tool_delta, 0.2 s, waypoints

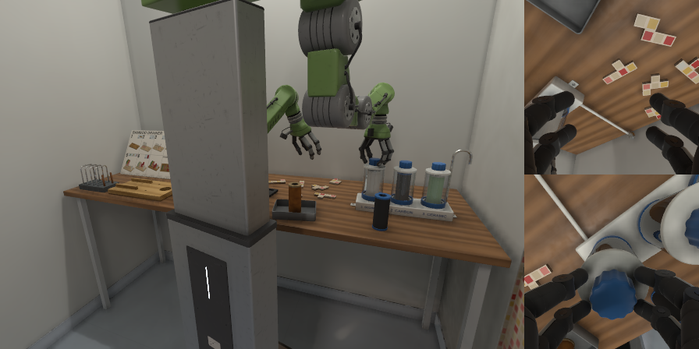R 443 280 1066, 0 100 0, 56 0 -83, 43, tips 18 -30 146, 18 30 147, -18 30 147, -18 -30 147. L 190 251 1134, 38 91 17, -40 0 91, 72, tips 19 44 146, 18 -44 147, -18 -44 147, -18 44 146. Base. Camera 482, -1 29 96, 100 3 0

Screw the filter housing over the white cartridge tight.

R499501500500500442500i500500500m500500500r500500499 L500500500500500500501t500499500i500500500m500499500r500500500
